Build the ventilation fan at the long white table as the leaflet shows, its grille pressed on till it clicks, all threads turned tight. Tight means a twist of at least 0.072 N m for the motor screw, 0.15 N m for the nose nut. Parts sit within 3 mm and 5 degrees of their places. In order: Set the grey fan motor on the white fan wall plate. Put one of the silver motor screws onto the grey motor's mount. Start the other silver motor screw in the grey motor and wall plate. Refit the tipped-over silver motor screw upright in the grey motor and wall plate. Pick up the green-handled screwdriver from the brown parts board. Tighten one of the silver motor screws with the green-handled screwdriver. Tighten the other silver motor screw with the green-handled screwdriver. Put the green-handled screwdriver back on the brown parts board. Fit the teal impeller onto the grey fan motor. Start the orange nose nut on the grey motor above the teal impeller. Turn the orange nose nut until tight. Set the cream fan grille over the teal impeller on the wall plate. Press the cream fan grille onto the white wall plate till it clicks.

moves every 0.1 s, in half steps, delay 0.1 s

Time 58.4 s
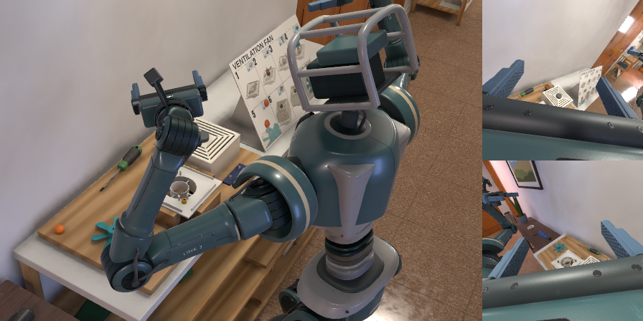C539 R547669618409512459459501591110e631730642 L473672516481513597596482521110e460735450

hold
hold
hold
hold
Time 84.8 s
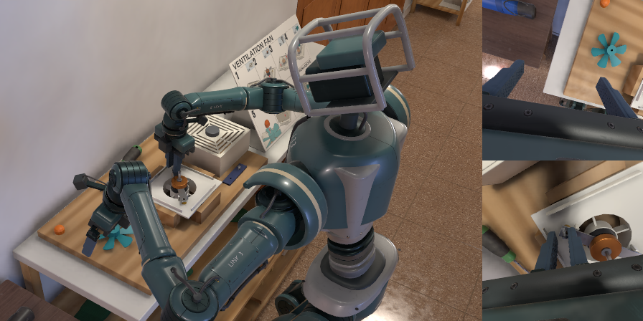C539 R470784582495600504574507433017e538743615 L441755487467593516542500591110e493721413

R526480505499484498500e517502520
R553464515498464497500
R576460527500434496500e547474565
R587468538500408496500e561448580
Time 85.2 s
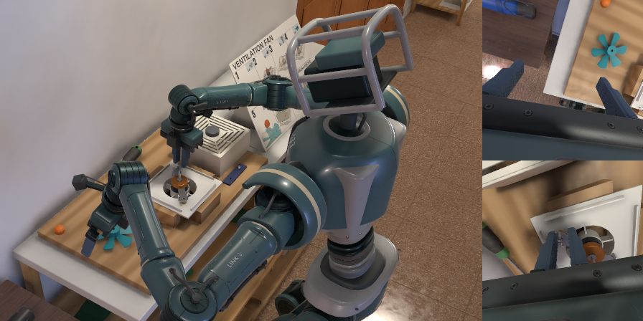C539 R478779583496600503585505448018e541743619 L440755487467593516541500591110e492721413

R592478539499394494500e570456577
R597486539499390494500e576472567
R599496539499388494500e584490560
R599506539499390494500
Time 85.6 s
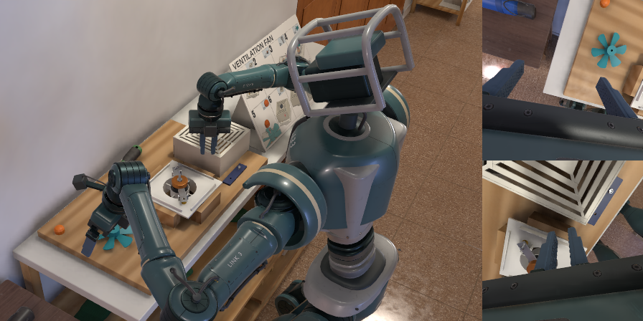C539 R496775591497600501598503520018e555736634 L440755487467593516542500591110e493721413

R593524536498392497500
R581540532498402497500
R556550521498430497500
R529548511499462498500
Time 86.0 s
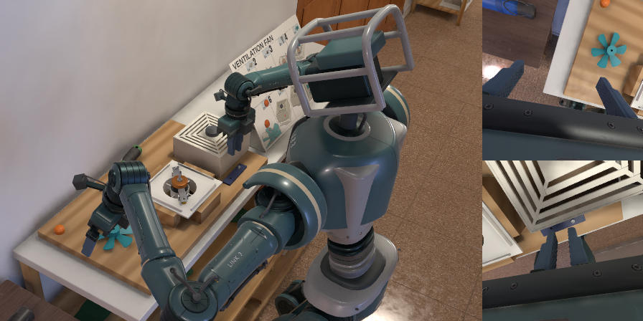C539 R515783599499600499556501583018e575738644 L440755487467593516542500591110e493721413

R511530503499484498500
R503510501
hold
hold
R502518503503500501500
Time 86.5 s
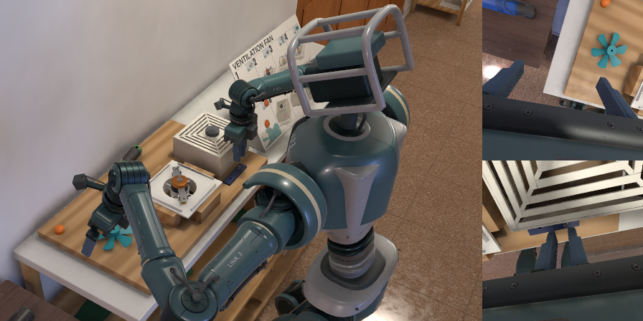C539 R516786599500600498550501587018e577739645 L440755487467593516541500591110e493721413

R502534508
R503538505
R500534504
R500530500
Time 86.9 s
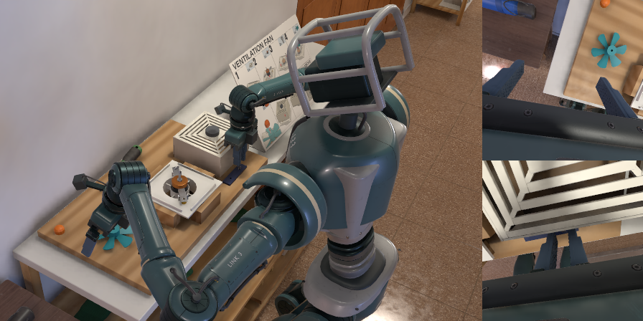C539 R517793600500600499550500587018e578742644 L440755487467593516542500591110e492721413

R500524500
hold
R500504500
hold
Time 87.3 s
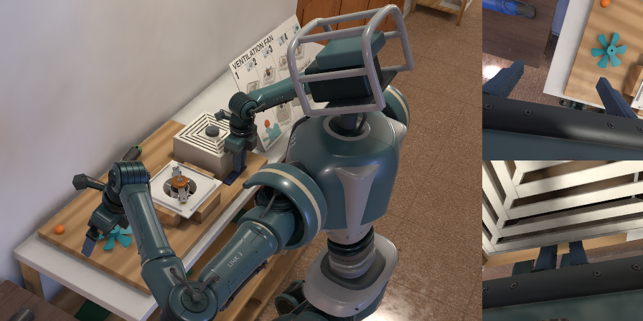C539 R517797600500600500550500587018e578744644 L440755487467593516542500591110e492721413

R500500500500500500496
hold
R500500500500500500496
hold
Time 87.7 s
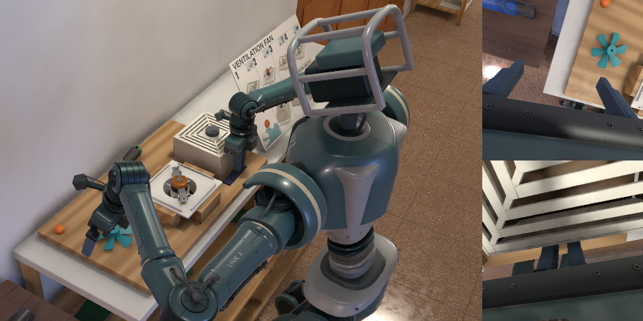C539 R517797600500600500550500587010e578744644 L440755487467593516542500591110e492721413

R500500500500500500497
hold
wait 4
R500488500
R499472498500498500500
